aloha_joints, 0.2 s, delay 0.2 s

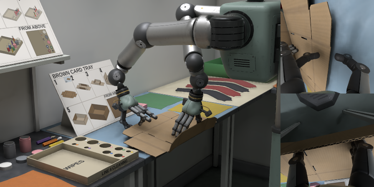R joints 97 -4 -130 124 -58 -24 136, 324 -26 18, 19 -1 -98, 23 97 3, 126, tips 0 -76 145, 23 75 147, 0 74 146, -23 74 146. L joints 88 -7 -139 47 -70 51 -43, 529 77 30, -44 4 -90, 89 -7 -44, 36, tips 0 28 129, 23 -101 130, 0 -26 130, -23 -101 130. Torso joints 764. Base. Camera -444 1613 646, 51 -82 -25, -85 -52 -1
[1.543, -0.123, -2.420, 0.812, -1.225, 0.889, -0.743, 0.29, 0.000, 0.028, 0.129, 0.023, -0.101, 0.130, 0.000, -0.026, 0.130, -0.023, -0.101, 0.130, 1.689, -0.075, -2.273, 2.163, -1.013, -0.422, 2.372, 1.00, 0.000, -0.076, 0.145, 0.023, 0.075, 0.147, 0.000, 0.074, 0.146, -0.023, 0.074, 0.146, 0.764, 0.000, 0.000, 0.000]

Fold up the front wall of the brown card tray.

[1.535, -0.104, -2.392, 0.852, -1.229, 0.859, -0.729, 0.29, 0.000, 0.028, 0.129, 0.023, -0.103, 0.129, 0.000, -0.026, 0.130, -0.023, -0.103, 0.129, 1.681, -0.090, -2.280, 2.157, -1.023, -0.438, 2.388, 1.00, 0.000, -0.075, 0.146, 0.023, 0.072, 0.148, 0.000, 0.073, 0.147, -0.023, 0.074, 0.146, 0.764, 0.000, 0.000, 0.000]
